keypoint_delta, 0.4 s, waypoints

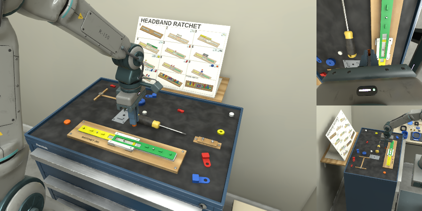R -79 465 590, 1 100 1, -35 2 -94, 7. Base. Camera 538, 0 57 82, 100 0 0

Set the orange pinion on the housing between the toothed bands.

R477513454496501491502500505 B500500500
